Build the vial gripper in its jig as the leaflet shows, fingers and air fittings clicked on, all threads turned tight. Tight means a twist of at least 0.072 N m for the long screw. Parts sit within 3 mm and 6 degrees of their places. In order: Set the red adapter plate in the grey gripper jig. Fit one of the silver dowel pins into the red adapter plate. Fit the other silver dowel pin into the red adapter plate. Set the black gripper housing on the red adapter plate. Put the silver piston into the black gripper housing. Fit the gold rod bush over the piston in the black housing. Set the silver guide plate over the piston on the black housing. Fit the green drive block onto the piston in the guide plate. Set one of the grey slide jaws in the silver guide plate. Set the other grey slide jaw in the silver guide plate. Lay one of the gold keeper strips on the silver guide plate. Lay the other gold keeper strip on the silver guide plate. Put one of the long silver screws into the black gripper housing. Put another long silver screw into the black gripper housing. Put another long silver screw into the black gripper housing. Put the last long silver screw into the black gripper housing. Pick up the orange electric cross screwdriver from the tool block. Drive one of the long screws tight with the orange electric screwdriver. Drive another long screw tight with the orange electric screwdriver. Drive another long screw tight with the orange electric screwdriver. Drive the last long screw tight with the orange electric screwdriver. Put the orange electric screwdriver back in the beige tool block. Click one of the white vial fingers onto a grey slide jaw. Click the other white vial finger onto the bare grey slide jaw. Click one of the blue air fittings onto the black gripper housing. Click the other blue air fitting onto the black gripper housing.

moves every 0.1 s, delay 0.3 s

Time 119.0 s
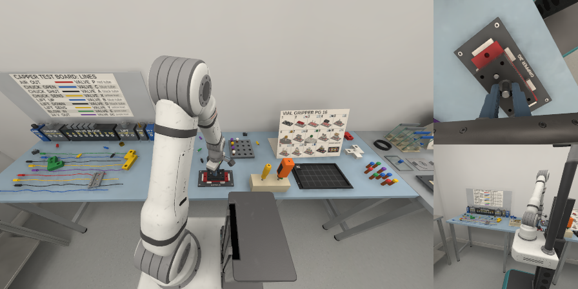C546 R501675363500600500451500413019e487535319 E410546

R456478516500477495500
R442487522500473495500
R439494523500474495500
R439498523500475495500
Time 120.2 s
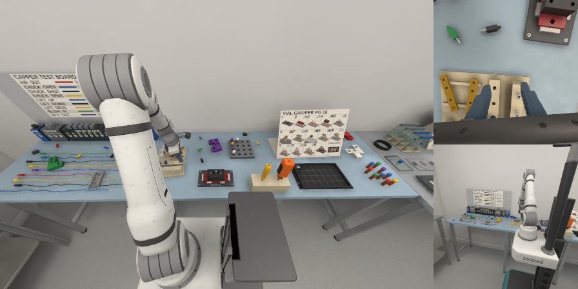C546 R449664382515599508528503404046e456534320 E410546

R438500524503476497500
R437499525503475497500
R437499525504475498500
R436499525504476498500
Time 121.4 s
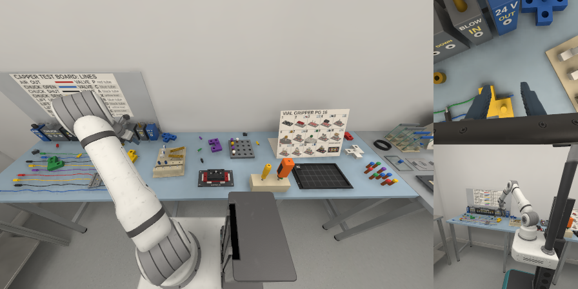C546 R368664412505593536598502480046e416561331 E410546

R444516521506473500500
R465513513504482500500
R487505506
R500499502501499501500
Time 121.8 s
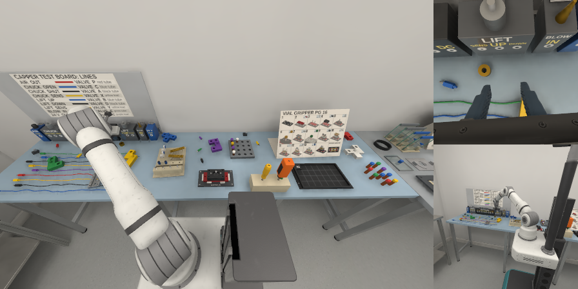C546 R345665420495591542599501512046e408574334 E410546

hold
hold
R498514505
R497527509
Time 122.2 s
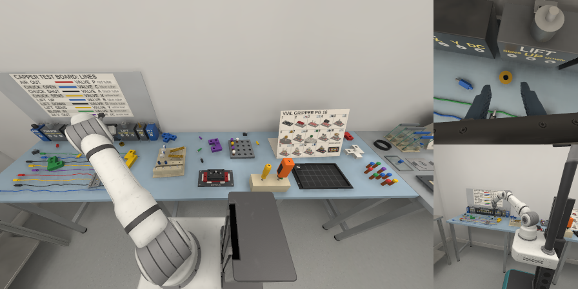C546 R336668423488589544596500527046e404581336 E410546

R496536513
R496531514500499501500
R497526512
R497521511
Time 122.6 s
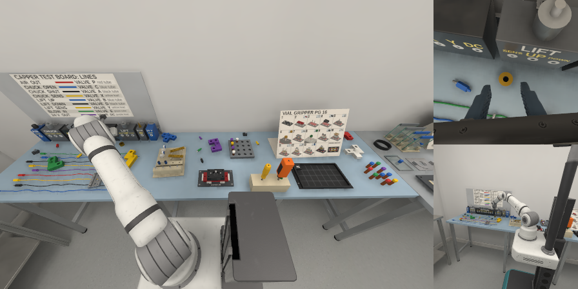C546 R335673425488589544596500527046e403586338 E410546

R498513507
R499505503
hold
hold
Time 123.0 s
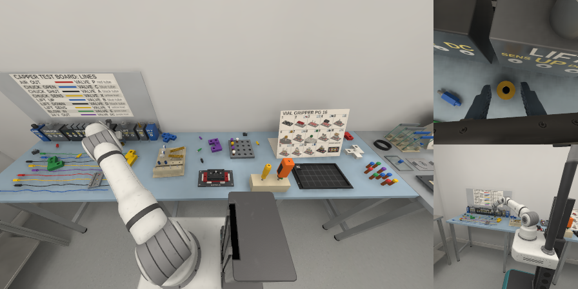C546 R334685429487589543596501528046e402599341 E410546

R500500499500500500460
R500499500500500500460
R500499500500500500460
hold
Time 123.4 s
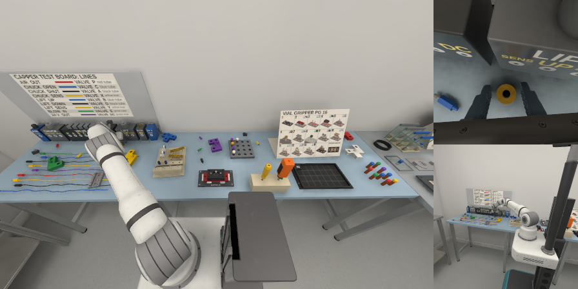C546 R334686430487589544596501528046e402601342 E410546

R500500500500500500464
R500500500
hold
hold
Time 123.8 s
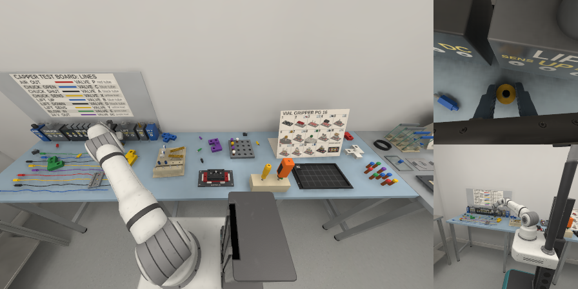C546 R333686430487589544596501528029e402601342 E410546

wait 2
R501481499500499500500
R502460498500497500500
R510441496500494500500
R521441491500492500500
R537450485500491500500
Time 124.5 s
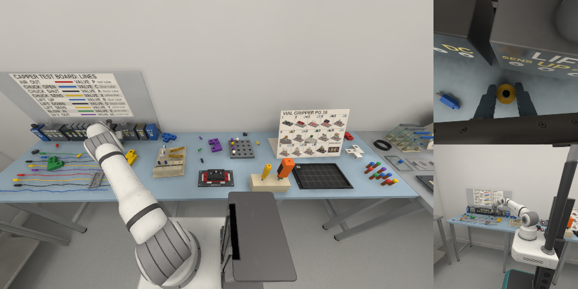C546 R334679430486589544595501530029e403596341 E410546

R551465479500491500500
R560482475499491500500
R563493474499492499500
R564500474499492499500
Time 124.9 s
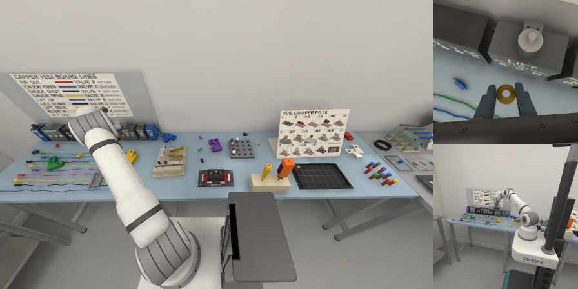C546 R344661426481589542592501539029e410576337 E410546

R564501473499492500500
R565501473499492500500
R565500473500493500500
R564500474500493499500
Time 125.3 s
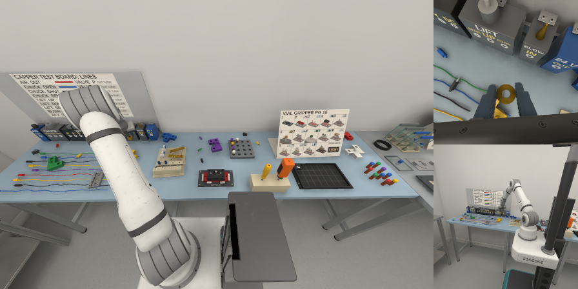C546 R369657416476589540587501550029e425553331 E410546

R564500474499492499500
R563501474499492500500
R564501474500492500500
R564500474500492500500
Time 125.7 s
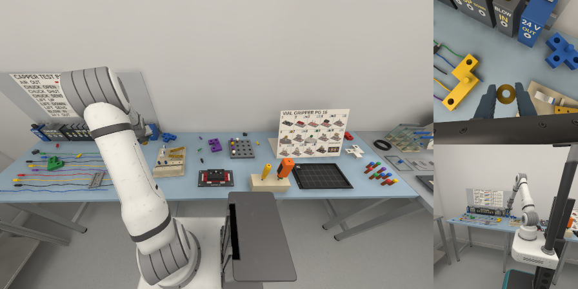C546 R396657405473589537581500558029e440541325 E410546

R564500474500492500500
R564501474500492500500
R564501474500492500500
R564500474500492499500
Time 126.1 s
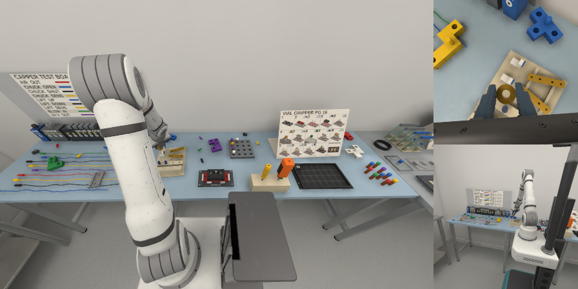C546 R422657395469589534575501567029e454534319 E410546

R564500474500492499500
R564500474500492499500
R564500474500492500500
R564501474499492500500
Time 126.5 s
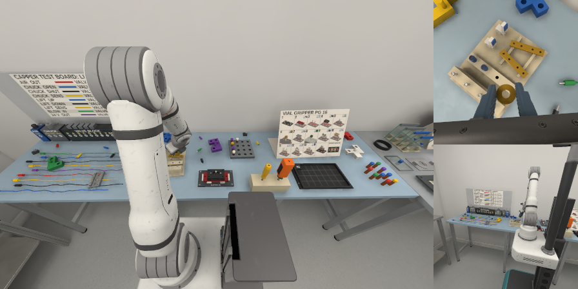C546 R451657383466589530566500575029e470529312 E410546

R565501474499492499500
R565503474499492499500
R563506475500492499500
R551516480500493500500
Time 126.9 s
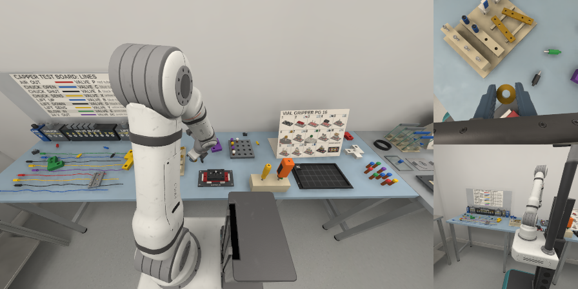C546 R474657374462589527559500581029e480528308 E410546

R536524486500494500500
R519521493499496499500
R507510498
hold
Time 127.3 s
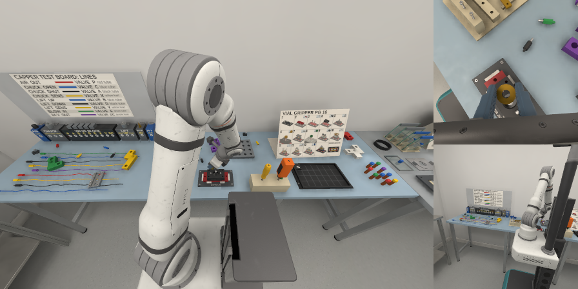C546 R497661365460589524551500586029e492530307 E410546

hold
hold
R501504500
R501508500
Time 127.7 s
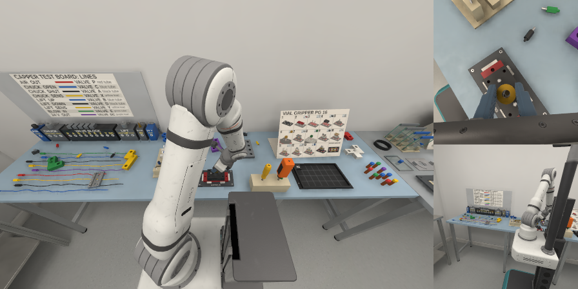C546 R500666364460589522548500587029e497533311 E410546

R500510500500501500500
R500509501
R500510500
R500511500
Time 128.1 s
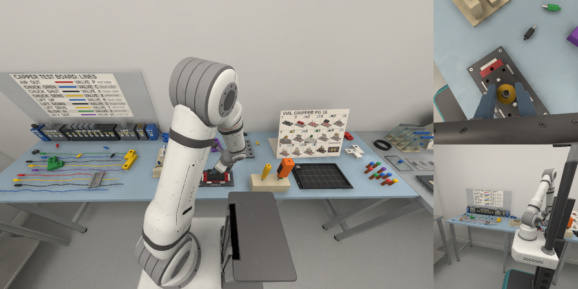C546 R500668364460589522548500588029e498534312 E410546

R500508500
R500505500
R500502500
R500502500
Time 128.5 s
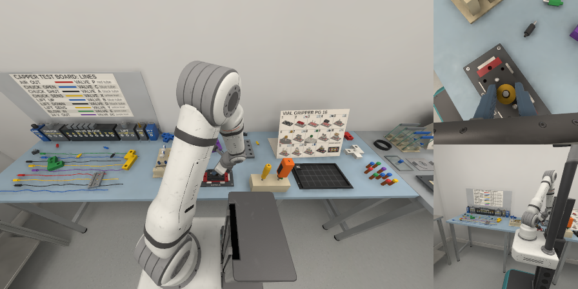C546 R500672364461589522549500587029e500536315 E410546

R500503500
R500504500
hold
R501503500500500500500
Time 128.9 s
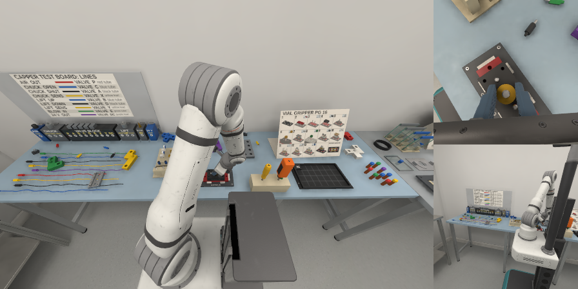C546 R500673364461589522549500587029e501537316 E410546

hold
hold
R501502501
hold
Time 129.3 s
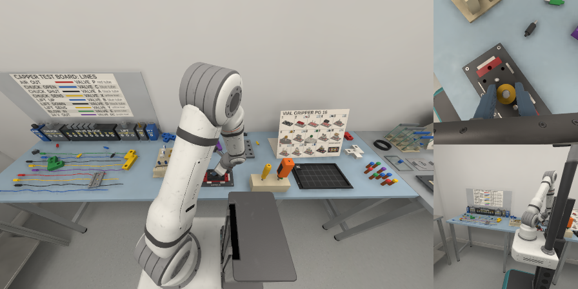C546 R500673364460589523549500587029e501537316 E410546

hold
hold
R500502501
hold
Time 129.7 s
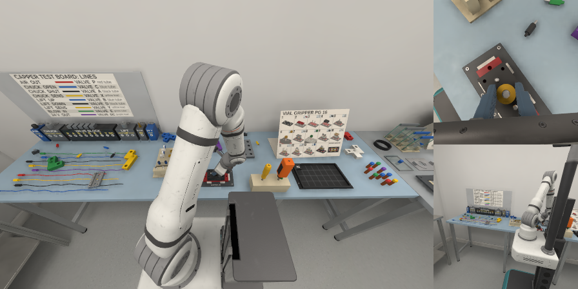C546 R500673364460589523549500587029e501537316 E410546

R499502500
R500502499
hold
R501501499
R501500500
R502500500
R502500501
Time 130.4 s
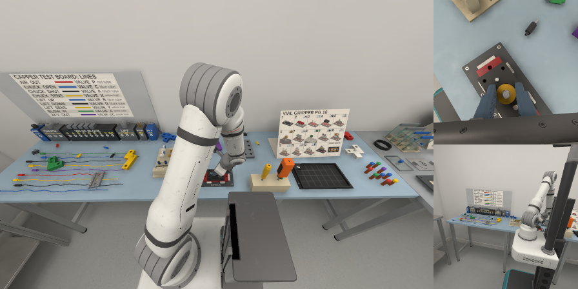C546 R500673363460589523549500587029e501537316 E410546

R501500501
hold
hold
R500500500
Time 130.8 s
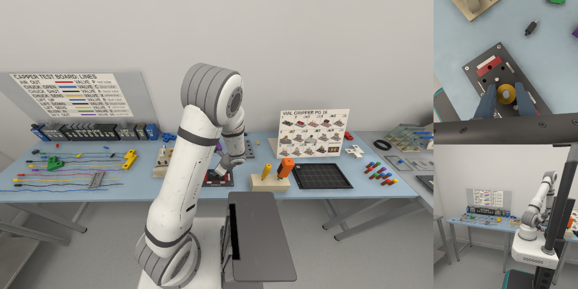C546 R500674364460589522549500587029e501537316 E410546

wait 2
R500501500
R500502500
R500503500
hold
R500501500
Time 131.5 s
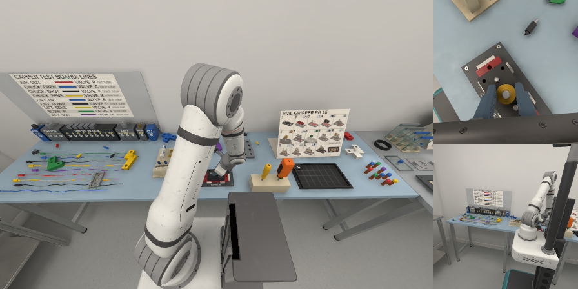C546 R500674364460589522549500587029e501537316 E410546

hold
hold
R500501500500500500512
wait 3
R500495501
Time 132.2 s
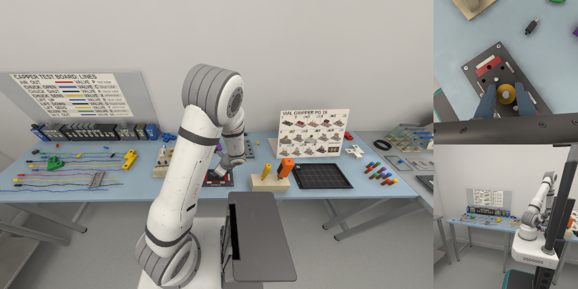C546 R500674364460589522549500587029e501538317 E410546

R500485501
R490475500499502499531
R472471499498506498500
R453476499497509496500
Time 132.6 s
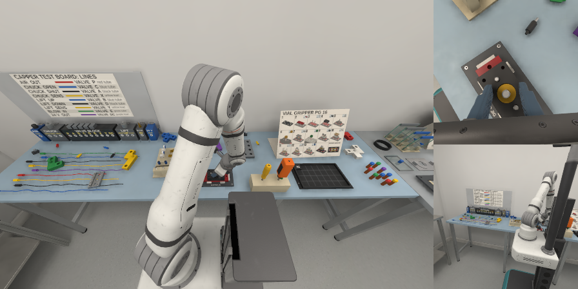C546 R500674363460589522549500587041e501537316 E410546

R441487500496511496500
R436495500496510496500
R434499499496510497500
R434500499497510497500
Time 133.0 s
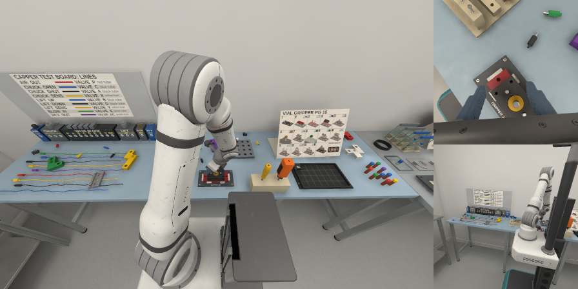C546 R490664364465591523555500583068e490530308 E410546

R434501499497510497500
R437501499496509497500
R440500499496508497500
R443500499497508497500
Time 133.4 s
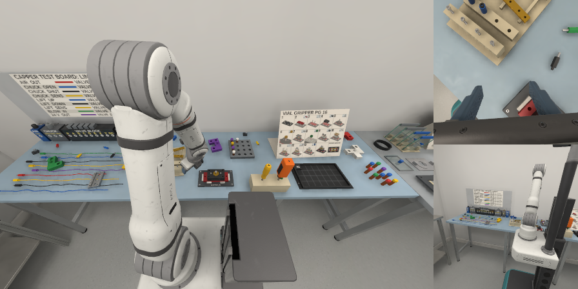C546 R464663363473594523567501574072e474526305 E410546

R445500500497508498500
R446500500497508498500
R445499500496508498500
R441499500496509497500
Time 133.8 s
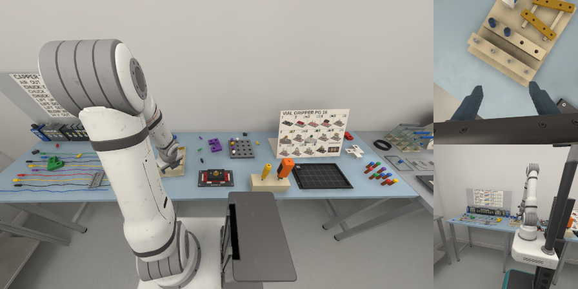C546 R437663362481596522576500565072e458526304 E410546

R438500500496510497500
R435500500496510498500
R434500499496511499500
R434500499495511499500
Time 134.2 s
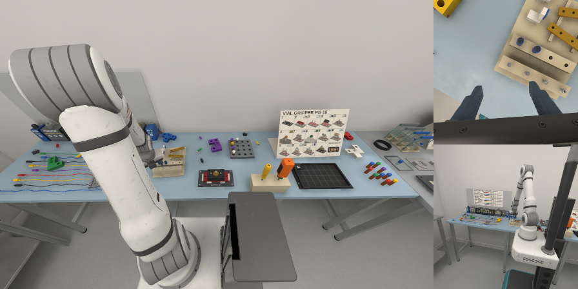C546 R413663362487597518583500556072e446529306 E410546

R434501499495510498500
R434500499495510498500
R434500498496510499500
R434500498496510499500
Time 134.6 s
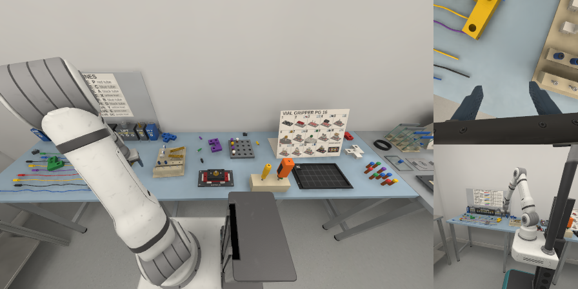C546 R390663361492599515590501544072e435534308 E410546

R434501499495509499500
R434501499495509499500
R436506499495510499500
R439514498495511499500
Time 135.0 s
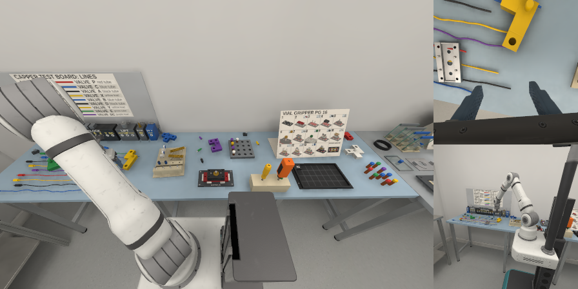C546 R363663360496600509595501531072e419543311 E410546

R455516499496509499500
R478509500
hold
hold
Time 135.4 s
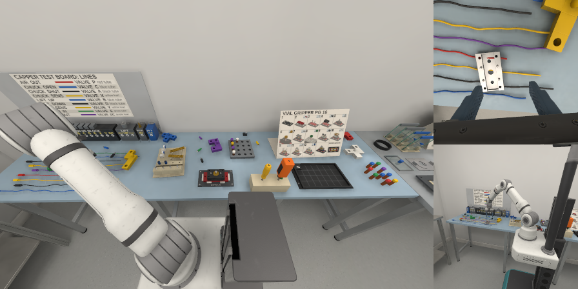C546 R337666359500600502598500518072e403558314 E410546

hold
hold
hold
hold
